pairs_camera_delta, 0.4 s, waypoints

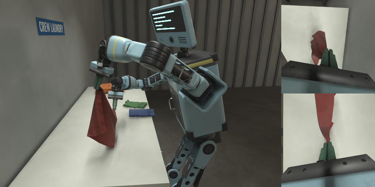R -190 108 1379, -6 96 -28, -99 -9 -12, 3. L -228 -35 990, -33 89 31, -92 -38 12, 3. Base. Camera 1489, -2 -96 -29

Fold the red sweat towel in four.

R: position x=-19 y=-52 z=+16 rotation rx=+9.3 ry=+1.3 rz=+4.2 grip=+2 | L: position x=+7 y=+35 z=-7 rotation rx=+4.3 ry=-6.2 rz=-5.3 grip=-2 | base forward=+0 left=+0 turn_left=+0.0
